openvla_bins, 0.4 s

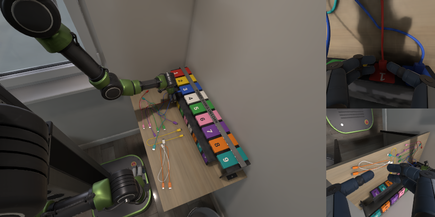R -89 299 690, 5 0 100, -27 -96 1, 25, tips 0 -21 130, 12 21 131, -12 21 131. L 68 -65 1127, 19 67 72, -19 -69 69, 21, tips 0 20 129, 12 -18 130, -12 -18 130. Base. Camera 910, 1 -58 -82

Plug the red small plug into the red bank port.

128 128 128 128 128 128 50 128 128 128 128 128 128 128 128 128 127 124 121 139 123 120 45 128 128 128 128 129 128 128 127 129 128 128 128
